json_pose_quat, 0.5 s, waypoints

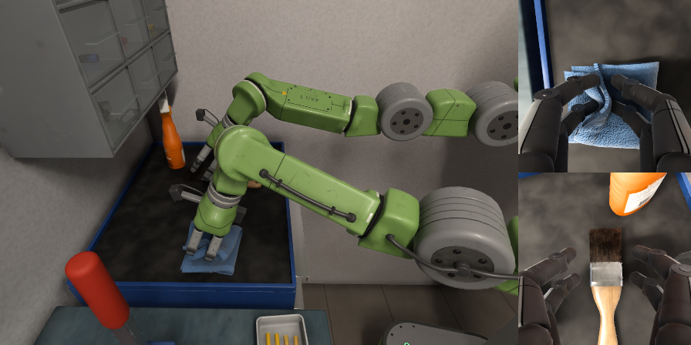R 844 -163 53, 56 -3 -83, -5 -100 1, 64, tips 18 -40 147, 18 39 146, -18 40 147, -18 -40 146. L 763 78 30, 37 4 -93, 11 -99 0, 13, tips 18 15 146, 18 -14 146, -18 -15 147, -18 13 146. Camera 561 414 502, 18 -77 -61, -98 -22 -1
{"right": {"position": [0.844, -0.163, 0.053], "rotation": [0.010, 0.956, -0.022, 0.292], "gripper": 0.064, "thumb": [0.018, -0.040, 0.147], "index": [0.018, 0.039, 0.146], "middle": [-0.018, 0.040, 0.147], "ring": [-0.018, -0.040, 0.146]}, "left": {"position": [0.763, 0.078, 0.030], "rotation": [0.010, -0.980, -0.054, -0.189], "gripper": 0.013, "thumb": [0.018, 0.015, 0.146], "index": [0.018, -0.014, 0.146], "middle": [-0.018, -0.015, 0.147], "ring": [-0.018, 0.013, 0.146]}}

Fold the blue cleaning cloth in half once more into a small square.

{"right": {"position": [0.845, -0.163, 0.053], "index": [0.018, 0.040, 0.146]}, "left": {"position": [0.763, 0.072, 0.026], "gripper": 0.000, "thumb": [0.018, 0.005, 0.147], "index": [0.018, -0.005, 0.147], "middle": [-0.018, -0.010, 0.147], "ring": [-0.018, 0.006, 0.147]}}
